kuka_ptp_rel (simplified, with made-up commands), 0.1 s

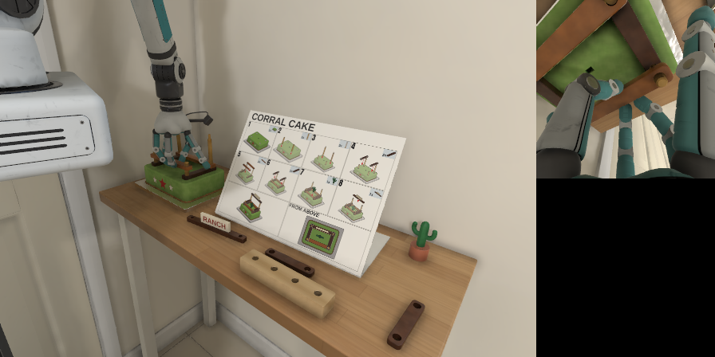R joints -50 46 107 1 27 -149, 386 389 934, 0 2 -100, -95 -30 0, 22, tips 0 -18 146, 98 -32 141, 11 15 146, -11 15 146, -98 -32 141. Torso joints 841. Base. Camera 118 -485 1257, 52 76 -39, 83 -55 3

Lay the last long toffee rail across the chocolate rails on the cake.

PTP_REL {A1 -0.01, A2 0.66, A3 -0.33, A4 0.02, A5 -0.33, A6 -0.01}
GRIP(6.4)
